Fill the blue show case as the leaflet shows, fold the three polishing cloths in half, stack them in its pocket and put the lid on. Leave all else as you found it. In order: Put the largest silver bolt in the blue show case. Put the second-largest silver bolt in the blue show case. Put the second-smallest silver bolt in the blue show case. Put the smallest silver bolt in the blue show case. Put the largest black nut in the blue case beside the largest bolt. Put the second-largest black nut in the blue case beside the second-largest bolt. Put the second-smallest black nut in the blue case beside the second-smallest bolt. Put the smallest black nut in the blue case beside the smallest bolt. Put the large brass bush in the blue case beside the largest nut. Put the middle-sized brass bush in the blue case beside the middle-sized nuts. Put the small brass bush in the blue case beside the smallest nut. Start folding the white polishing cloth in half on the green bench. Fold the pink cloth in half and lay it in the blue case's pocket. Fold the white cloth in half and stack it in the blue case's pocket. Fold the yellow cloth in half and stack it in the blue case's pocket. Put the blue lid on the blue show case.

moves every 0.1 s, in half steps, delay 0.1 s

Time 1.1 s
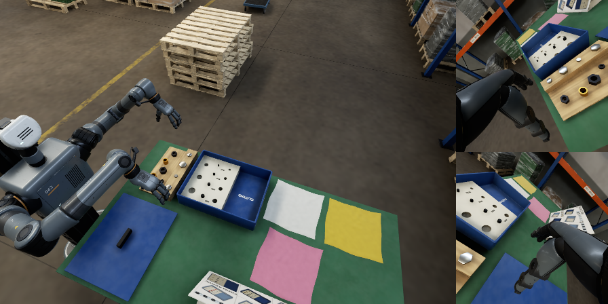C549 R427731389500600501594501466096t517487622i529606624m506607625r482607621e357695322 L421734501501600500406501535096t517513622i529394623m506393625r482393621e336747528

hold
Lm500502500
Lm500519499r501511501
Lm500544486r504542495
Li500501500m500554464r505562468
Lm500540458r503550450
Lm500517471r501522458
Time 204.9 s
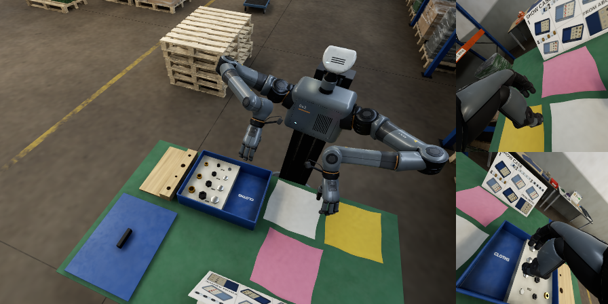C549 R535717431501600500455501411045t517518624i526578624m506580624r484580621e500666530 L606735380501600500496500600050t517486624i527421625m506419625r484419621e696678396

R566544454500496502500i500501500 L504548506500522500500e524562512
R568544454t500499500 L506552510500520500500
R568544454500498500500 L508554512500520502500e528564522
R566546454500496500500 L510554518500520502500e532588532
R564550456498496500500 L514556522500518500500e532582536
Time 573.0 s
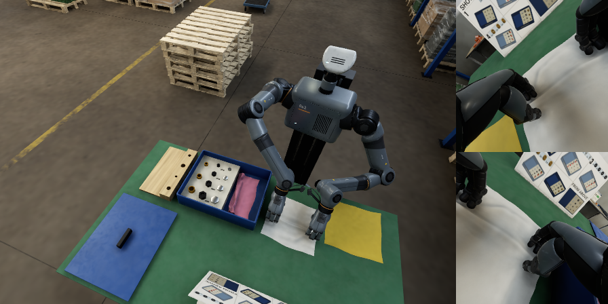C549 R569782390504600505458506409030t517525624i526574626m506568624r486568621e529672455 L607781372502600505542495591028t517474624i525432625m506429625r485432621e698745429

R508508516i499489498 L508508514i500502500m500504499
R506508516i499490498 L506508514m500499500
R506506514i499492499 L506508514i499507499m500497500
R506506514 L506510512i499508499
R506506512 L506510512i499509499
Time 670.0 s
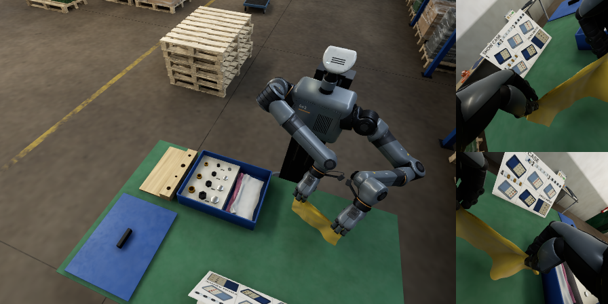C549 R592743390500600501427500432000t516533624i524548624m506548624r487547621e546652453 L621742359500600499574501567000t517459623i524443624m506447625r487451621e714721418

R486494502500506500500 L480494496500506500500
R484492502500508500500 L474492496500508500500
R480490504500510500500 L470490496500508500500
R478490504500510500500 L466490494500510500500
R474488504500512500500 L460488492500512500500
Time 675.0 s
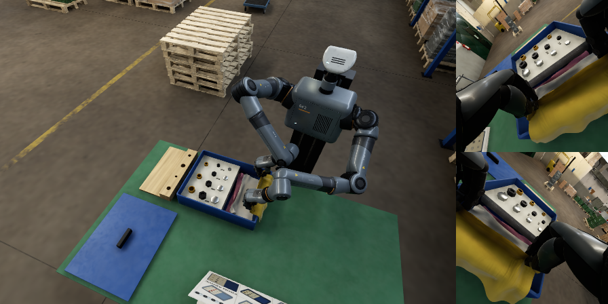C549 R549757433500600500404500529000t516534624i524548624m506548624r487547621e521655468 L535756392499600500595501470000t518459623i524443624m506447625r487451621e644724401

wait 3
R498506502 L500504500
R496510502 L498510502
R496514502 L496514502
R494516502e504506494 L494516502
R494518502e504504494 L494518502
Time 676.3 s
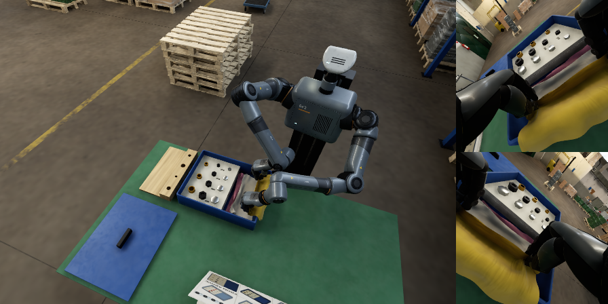C549 R546765434500600501404500529000t516534624i524548624m506548624r487547621e521658466 L532764393499600500595501470000t518459623i524443624m506447625r487451621e642726403

R488518506 L488518504
R486518506 L486518506
R484516506 L486516506
R484514506 L484514506
R482512508 L482512506
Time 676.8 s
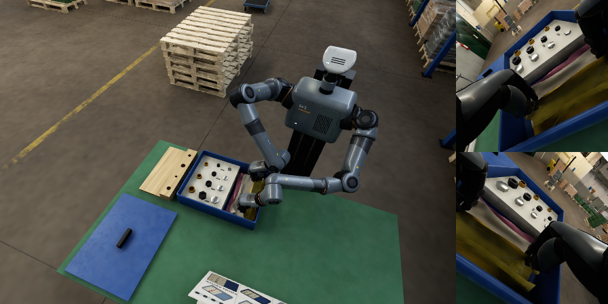C549 R542770436500600500404500529000t516534624i524548624m506548624r487547621e519661466 L529769394499600500595501470000t518459623i524443624m506447625r487451621e639727405

R480512508 L480510508
R480508508 L480508508
R480504508 L480506508
R480504508 L480504508
R480502508 L480502508
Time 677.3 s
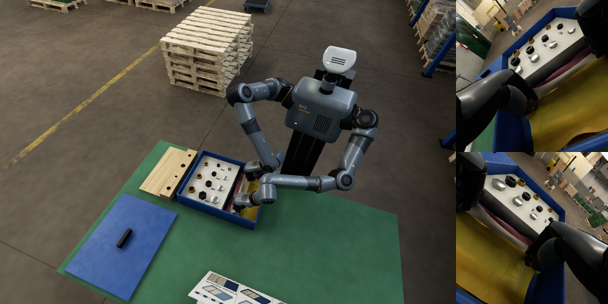C549 R537773438500600500404500529000t516534624i524548624m506548624r487547621e516662469 L523771396499600500595501470000t518459623i524443624m506447625r487451621e633726407

R482502508 L482502508
R486502506 L484500506500500498500
R488500504 L488500504
R490500504 L492500502
L496500502
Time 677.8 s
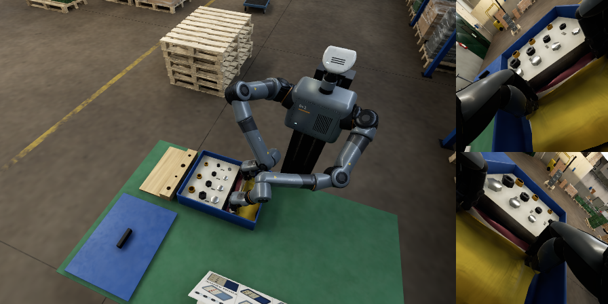C549 R532773439500600500404500529000t516534624i524548624m506548624r487547621e514661472 L519772398500600501595500470000t518459623i524443624m506447625r487451621e628725409

L498500502
hold
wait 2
R498500500 L498500500
R496500500500502500500 L496500502
R496500502 L494498502
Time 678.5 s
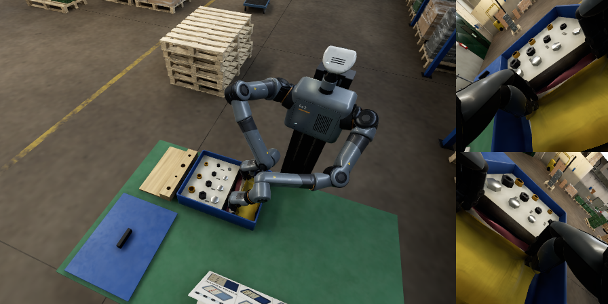C549 R532774439500600500404500529000t516534624i524548624m506548624r487547621e514661472 L518772398500600501595500470000t518459623i524443624m506447625r487451621e627724409

R496498502 L492498502500502502500
R496498502 L494498502
R496500502500500498500 L496500502
R498500500 L498500500
hold
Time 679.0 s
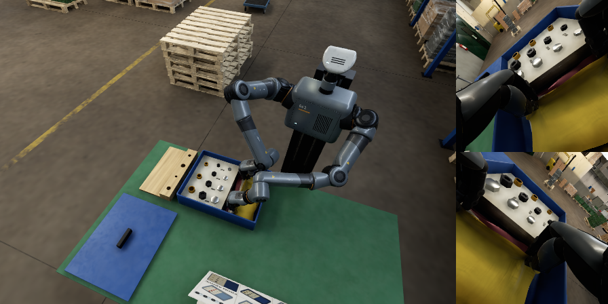C549 R531773440501600500405501530000t516534624i524548624m506548624r487547621e513661473 L517772399499600501595501469000t518459623i524443624m506447625r487451621e626724410

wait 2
Rt502508498i500496499m500500499r500502500 Lt500495498i500502499m500503499r500498500
Rt502503499i500505501m500507501r499508500 Lt500502500i500497500m500496500r499492500
Rt501496500i501515502m500513501r499515500 Lt499511501i501493501m500489500r499489500
Rt501494500i502516500m500513500r498518501 Lt499513501i501491501m500487500r499486500
Rt500493500i501511499m500512500r499511500 Lt499511501
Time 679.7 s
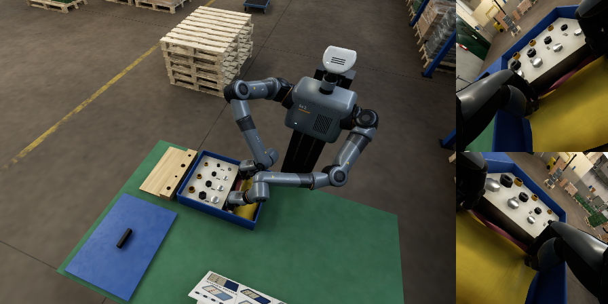C549 R530773440501600500405501530004t517534623i524553626m506555624r487555621e513661474 L516772399499600501595501469004t517462623i525440624m506443625r487444621e626724410

Ri501508499 Lt500505500i500497500
Rt500499500i500504500
hold
hold
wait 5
R500494500 L500494500
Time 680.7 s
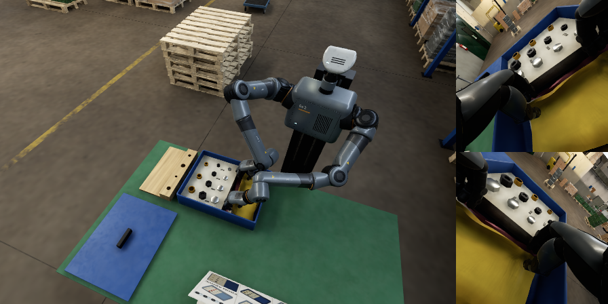C549 R530773440501600500405501530022t517528624i525566625m506566624r486566621e513661474 L516772399499600501595501469022t517472624i525434625m506434625r486434621e626724410

R500488500 L500488502
R502482502500502500500 L500482502
R502478502 L500478500
R502474500 L500472500
R502470500 L502468500500502500500
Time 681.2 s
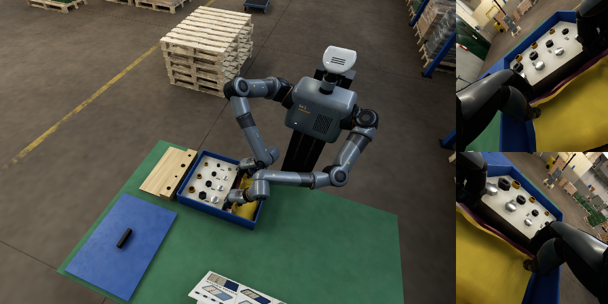C549 R531769440501600500405501531022t517528624i525566625m506566624r486566621e513659475 L516768399499600501595501469022t517472624i525434625m506434625r486434621e626723409

R504466500 L504464498
R506462498500502502500 L504462498
R508460496 L506460500
R510460496500500500500 L508460498e508484484
R508462498e506476514 L510460496
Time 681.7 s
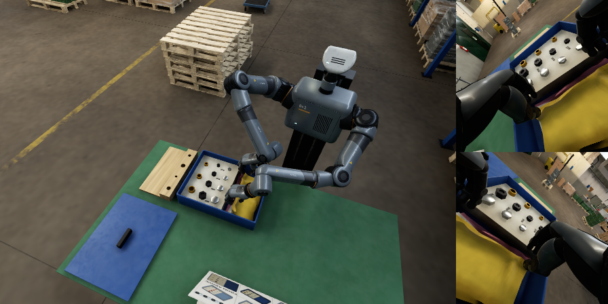C549 R532759439500600500405500531022t517528624i525566625m506566624r486566621e513653479 L517757399499600500595501469022t517472624i525434625m506434625r486434621e627720407

R508462498 L508462498
R508464496 L508464498
R508470498 L508470498
R506474498 L506474498
R504480498 L504480498
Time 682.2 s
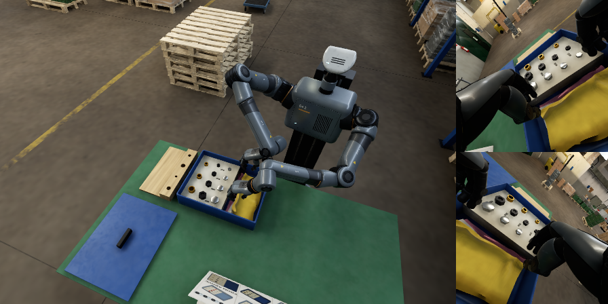C549 R534749438500600500405500531022t517528624i525566625m506566624r486566621e514648483 L520748398499600500595501468022t517472624i525434625m506434625r486434621e629717403

R502488498 L502488498
L500496500498500500500
R500500500
L500500500500500500500
hold
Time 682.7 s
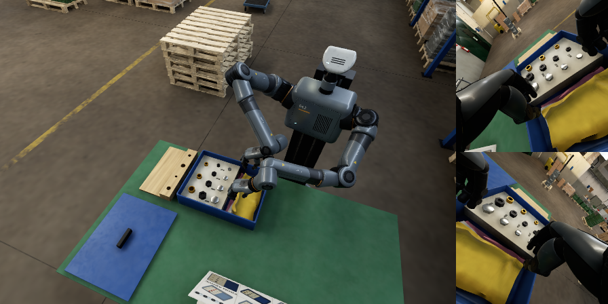C549 R535747438501600500405500531022t517528624i525566625m506566624r486566621e514647484 L520746398499600500595501469022t517472624i525434625m506434625r486434621e629716403

B500500497
B500500491
B500500482
B500500475
L498500504 B500500468
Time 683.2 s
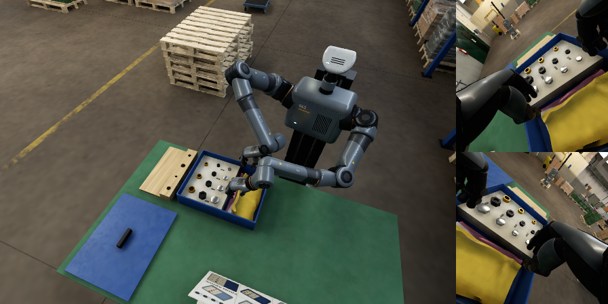C549 R532747441500600500406500534022t517528624i525566625m506566624r486566621e514647487 L517746401499600500594501465022t517472624i525434625m506434625r486434621e626716403

R498500502 B500500463
R500500502 B500500457
R500500502 B500500452
B500500446
L498500502 B500500441
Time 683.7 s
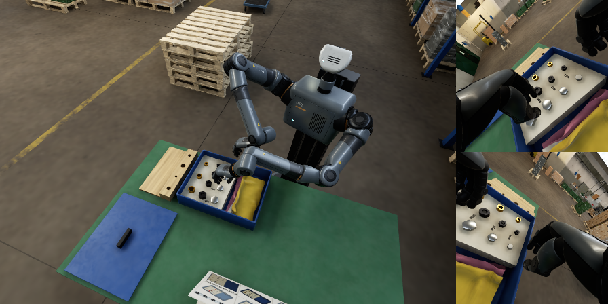C549 R523747457500600500413500549022t517528624i525566625m506566624r486566621e512647504 L501746420499600500587501451022t517472624i525434625m506434625r486434621e611716404

R500500502 B500500436
B500500432
B500500428
L502498502 B500500425
B500500422
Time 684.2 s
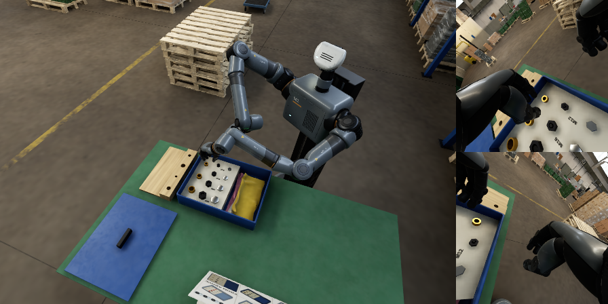C549 R514747486501600500428500570022t517528624i525566625m506566624r486566621e515647533 L483746456499600500572501430022t517472624i525434625m506434625r486434621e586716411

B500500419
B500500417
B500500416
R502498502 B500500416
B500500416
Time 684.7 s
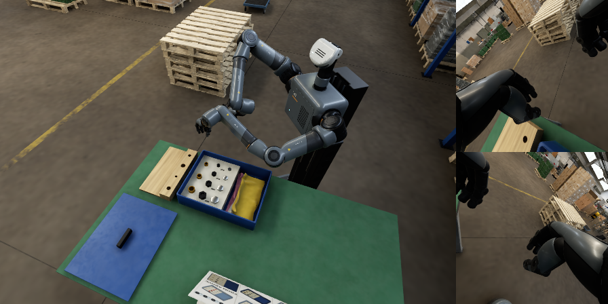C549 R513747522501600500453500588022t517528624i525566625m506566624r486566621e528647566 L474746503499600500546501411022t517472624i525434625m506434625r486434621e558716428

B500500417
R500500500 B500500418
B500500420
B500500422
B500500425
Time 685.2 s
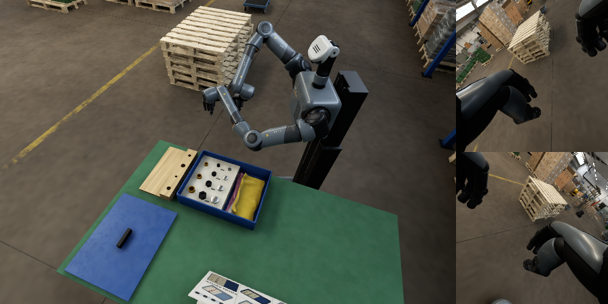C549 R523747556500600500483500599022t517528624i525566625m506566624r486566621e551647594 L480746550499600501517501401022t517472624i525434625m506434625r486434621e537716453

B500500429
B500500433
B500500438
R500500498 B500500442
B500500448
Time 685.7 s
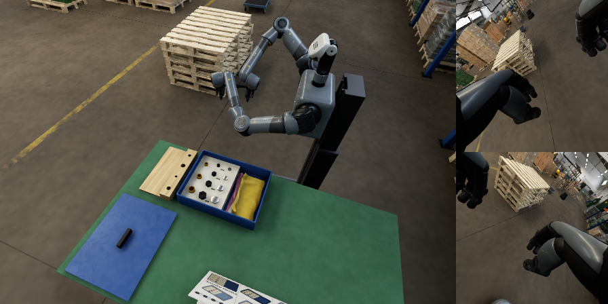C549 R539747581500600499509500600022t517528624i525566625m506566624r486566621e577647611 L497746586500600501491501400022t517472624i525434625m506434625r486434621e526716479

L498500498 B500500453
B500500459
B500500465
B500500472
R498498498 B500500479
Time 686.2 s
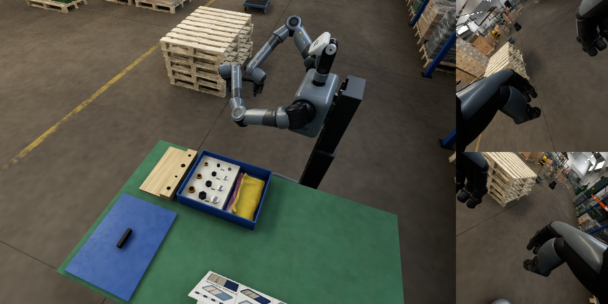C549 R552747595500600499525501597022t517528624i525566625m506566624r486566621e596647618 L511746606500600501475501403022t517472624i525434625m506434625r486434621e523716497

B500500485
R498500496 L498500496 B500500492
B501500498
B504500501
B509500501
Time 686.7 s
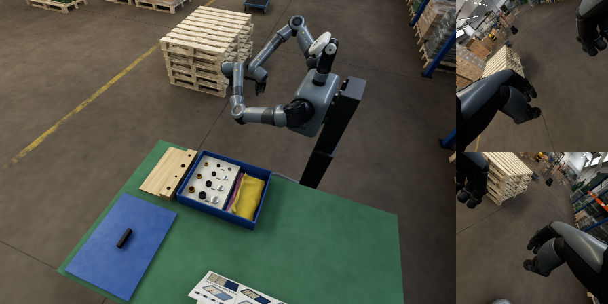C549 R555747597500600500529500596022t517528624i525566625m506566624r486566621e601647619 L515746610500600501471501404022t517472624i525434625m506434625r486434621e522716502

B514500500
B520500500
B525500500
B529500500
B533500500
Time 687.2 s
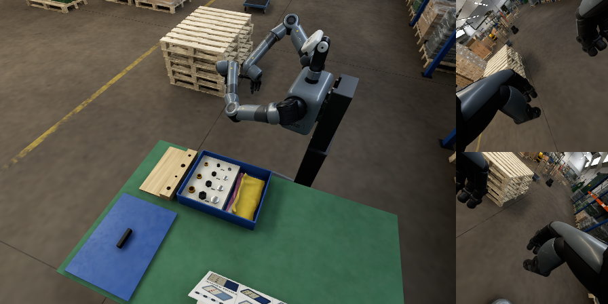C549 R546747602500600500529500596022t517528624i525566625m506566624r486566621e593647623 L505746615500600501471501404022t517472624i525434625m506434625r486434621e515716506

B538500500
B542500500
B546500500
B550500499
B553500499
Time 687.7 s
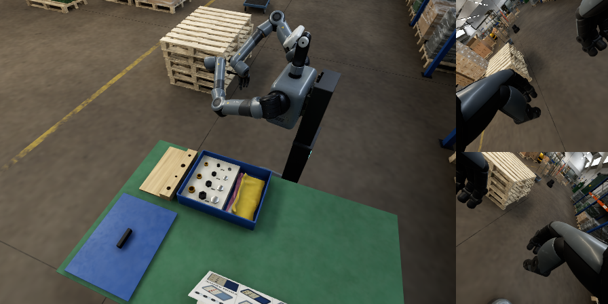C549 R526747613500600500529500596022t517528624i525566625m506566624r486566621e574647633 L485746626500600501471501404022t517472624i525434625m506434625r486434621e495716516

B556500499
B559500500
B562500500
B564500500
B565500499
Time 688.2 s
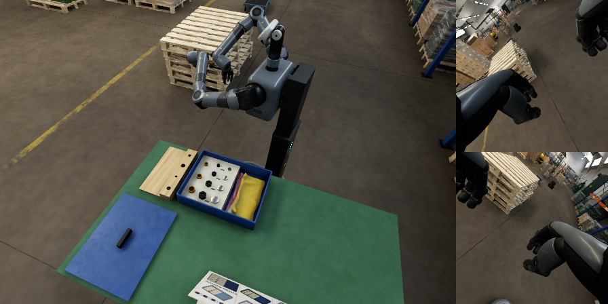C549 R498747628500600500529500596022t517528624i525566625m506566624r486566621e546647648 L457746642500600501471501404022t517472624i525434625m506434625r486434621e468716532

B567500499
B568500499
B569500500
B569500500
B569500499
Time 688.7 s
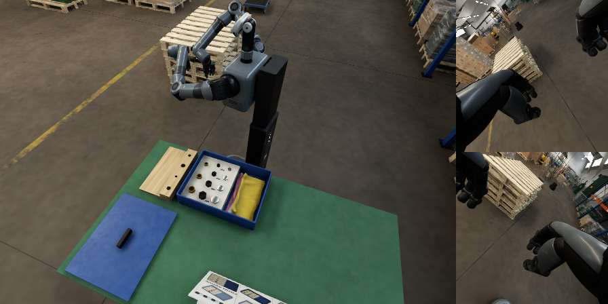C549 R465747646500600500529500596022t517528624i525566625m506566624r486566621e513647666 L424746660500600501471501404022t517472624i525434625m506434625r486434621e435716550

B568500499
B567500499
B566500500
B565500500
B563500500
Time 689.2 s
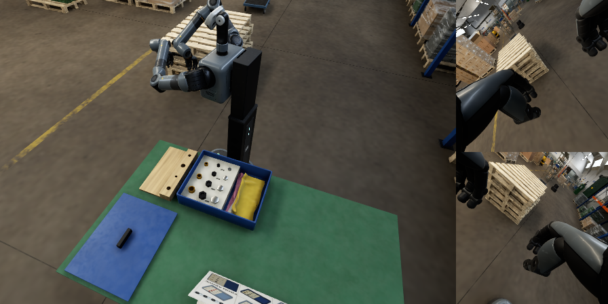C549 R432747665500600499529500596022t517528624i525566625m506566624r486566621e480647684 L391746678500600501470501404022t517472624i525434625m506434625r486434621e402716568

B561500499
B558500499
B555500499
B551500500
B548500500
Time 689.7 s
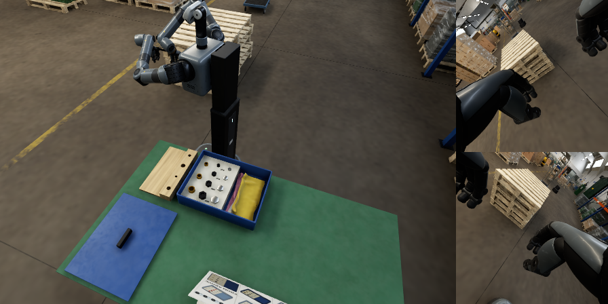C549 R403747680500600499529500596022t517528624i525566625m506566624r486566621e451647700 L363746694500600501470501405022t517472624i525434625m506434625r486434621e372716584

B544500500
B540500500
B536500500
B532500500
B527500499
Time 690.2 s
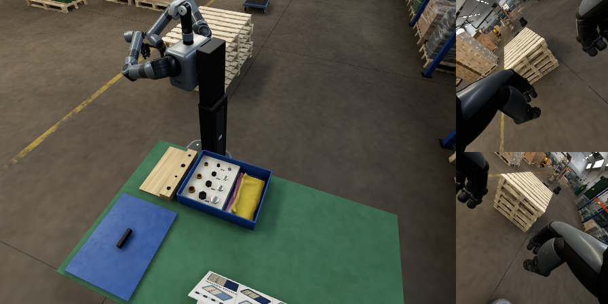C549 R383747691500600499529500596022t517528624i525566625m506566624r486566621e431647712 L343746705500600501470501405022t517472624i525434625m506434625r486434621e352716596

B522500499
B517500500
B512500500
B507500500
hold
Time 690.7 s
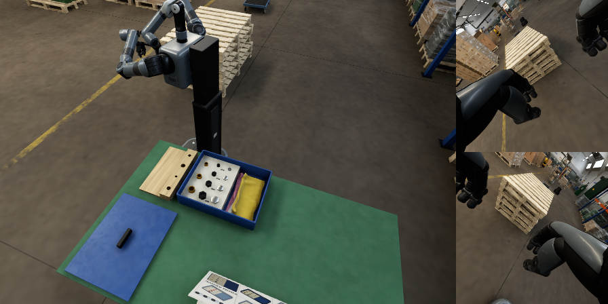C549 R375747696500600499530500596022t517528624i525566625m506566624r486566621e421647717 L334746710500600501470501405022t517472624i525434625m506434625r486434621e342716601

hold
hold
B501500502
B503500505
B506500511
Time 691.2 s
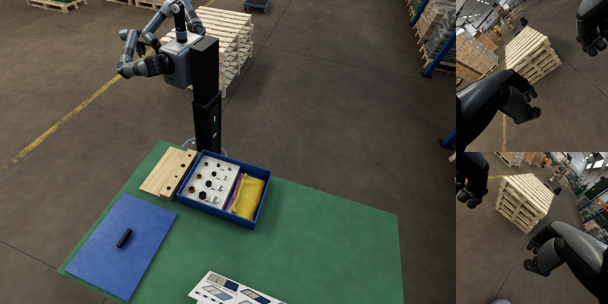C549 R375747696500600500529500596022t517528624i525566625m506566624r486566621e420647718 L334746710500600501470501405022t517472624i525434625m506434625r486434621e341716601

B509500516
B512500521
B514500526
L498500498 B517500530
R498500498 L498500498 B520501534
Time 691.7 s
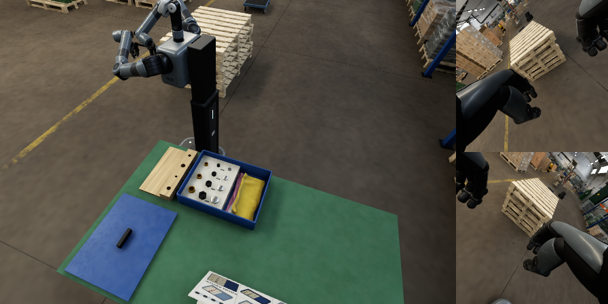C549 R362747694500600499522500598022t517528624i525566625m506566624r486566621e408647718 L321746704500600501478501403022t517472624i525434625m506434625r486434621e337716597

B522501539
B524501543
B527501546
B530501551
L498500498 B532502555
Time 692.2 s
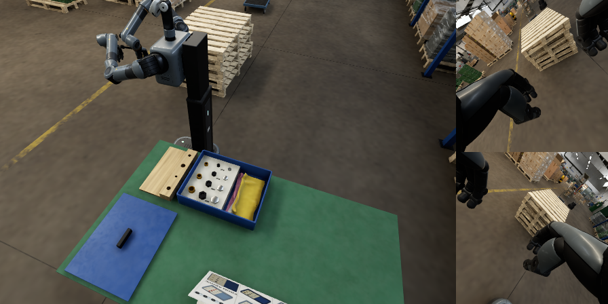C549 R337747684500600500506500600022t517528624i525566625m506566624r486566621e379647716 L294746688499600501494501400022t517472624i525434625m506434625r486434621e328716586

B533502559
B535502561
B537502564
B539503568
R498500498 B541503571
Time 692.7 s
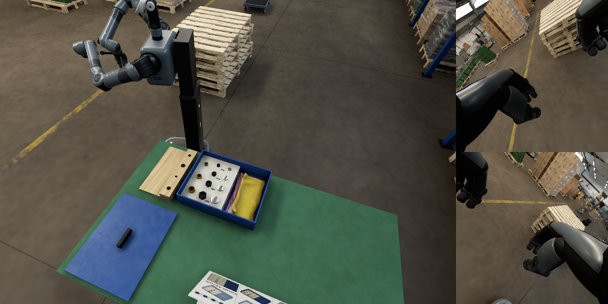C549 R303747664500600500482500598022t517528624i525566625m506566624r486566621e338647706 L261746657499600501517501402022t517472624i525434625m506434625r486434621e318716566

B543503572
B544503574
B545504578
B546504580
B546504580
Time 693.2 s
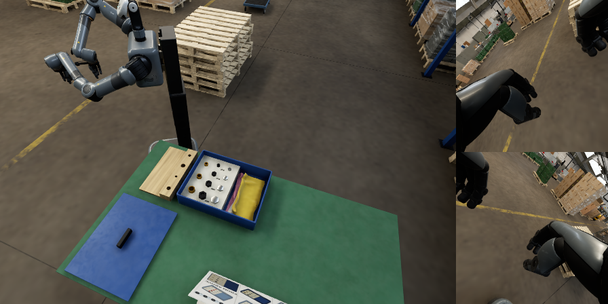C549 R269747628501600500454501589022t517528624i525566625m506566624r486566621e291647679 L231746610499600500546501411022t517472624i525434625m506434625r486434621e312716540

B547504580
B548504582
B548504582
L502500498 B549504583
B549504584
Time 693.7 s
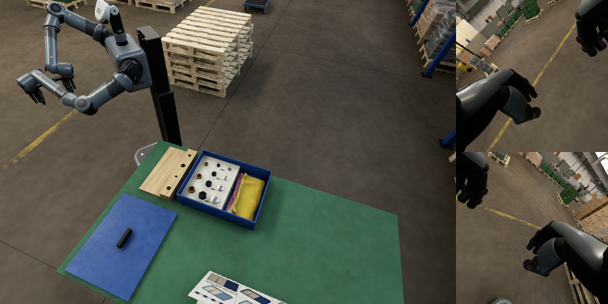C549 R246747581501600500428501570022t517528624i525566625m506566624r486566621e251647636 L215746551499600500571501430022t517472624i525434625m506434625r486434621e315716510

B548504584
B548505584
B548505583
B548504580
B547504577
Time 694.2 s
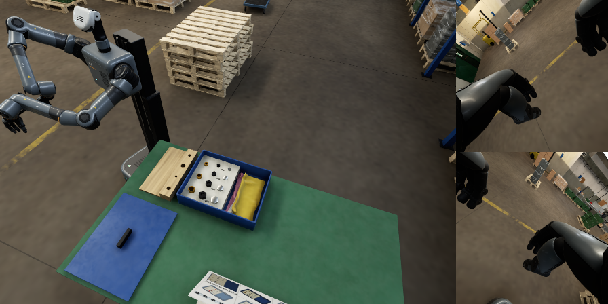C549 R240747526501600500410501543022t517528624i525566625m506566624r486566621e226647580 L220746488499600500590501457022t517472624i525434625m506434625r486434621e327716482

B546504578
B544504578
B543504575
B542504572
B541504569
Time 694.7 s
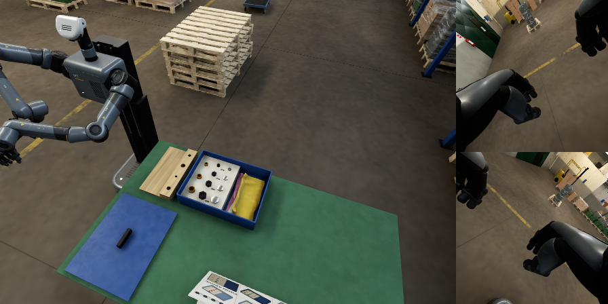C549 R249747477501600500401500514022t517528624i525566625m506566624r486566621e220647524 L243746434499600500599501486022t517472624i525434625m506434625r486434621e346716461

B539504565
B537503562
B535503557
B534503554
L500498502 B532503550
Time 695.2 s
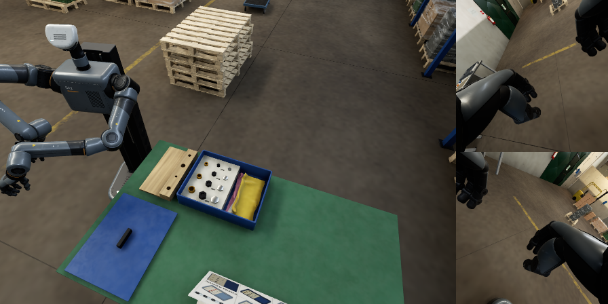C549 R269747439500600501401500487022t517528624i525566625m506566624r486566621e230647475 L274746396499600500599501512022t517472624i525434625m506434625r486434621e368716448

R500500502 B529502545
B527502540
L498498504 B524502536
B522501532
B520501527
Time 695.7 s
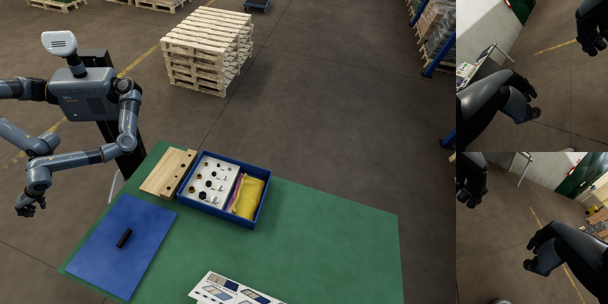C549 R290748415500600501405500469022t517528624i525566625m506566624r486566621e245647442 L302746374499600499595501531022t517472624i525434625m506434625r486434621e385716443

B517501525
B514501522
R498498502 L498498502 B512501518
B509501514
B506501509
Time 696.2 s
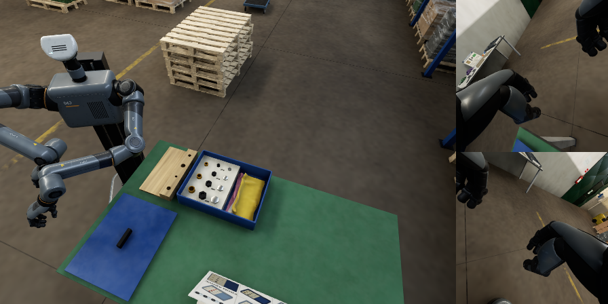C549 R302747404500600501408500460022t517528624i525566625m506566624r486566621e255647425 L318746364499600499592501540022t517472624i525434625m506434625r486434621e395716440

B503501506
hold
L498498502
hold
hold
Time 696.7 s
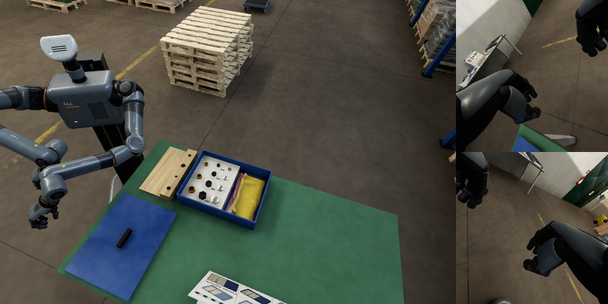C549 R303747403500600500409500459022t517528624i525566625m506566624r486566621e257647422 L319746363499600499591501541022t517472624i525434625m506434625r486434621e396716440

R500500500
hold
hold
hold
L510500498500496500500t500501500r500499500 B500500500
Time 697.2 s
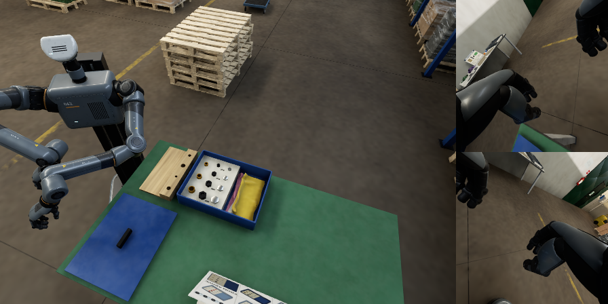C549 R303747403500600501409500459022t517528624i525566625m506566624r486566621e257647422 L320746363499600499591501541022t517472624i525434625m506434625r486434621e396716440

L520500492500494500500t500507500i501494500m500494500r499493500
L530502488500490500500t500511500i501489500m500489500r499489500
L540502486500486500500
L552502482500482500500
L558504480502480500500
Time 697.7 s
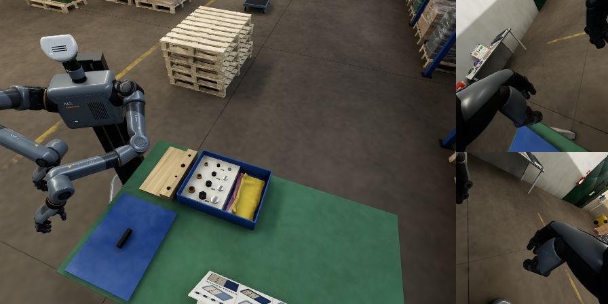C549 R303747402500600501409500459022t517528624i525566625m506566624r486566621e257647422 L328746360499600499587501549042t517482624i526424625m506424625r485424621e400716441

L564504478502474498500t500501500
L566504480500468498500
L562506484500466500500
L556506488500466500500
L548506492500466500500
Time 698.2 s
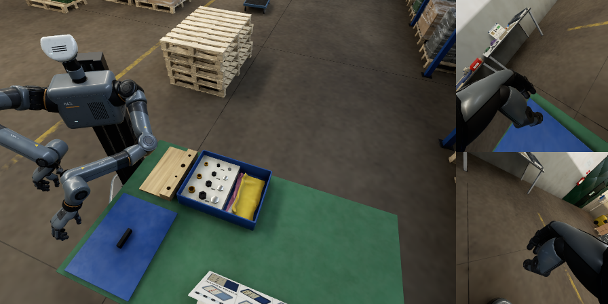C549 R303747402500600501409500459022t517528624i525566625m506566624r486566621e257647422 L345747355500600500570500572044t517483624i526423625m506423625r485423621e408719445

L544508494500466500500
L540508496500466498500
L540506498500466498500
L536508500500466500500
L536508500498466500500
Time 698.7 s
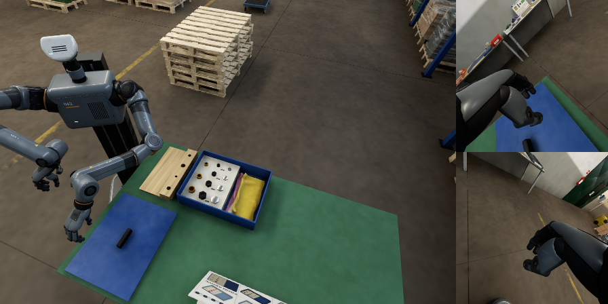C549 R303747402500600501409500459022t517528624i525566625m506566624r486566621e257647422 L357749353500600500542500591044t517483624i526423625m506423625r485423621e413722449

L534508500498466498500
L534508500500466498500
L532508500500466500500
L532506500500464500500
L532508500500464500500
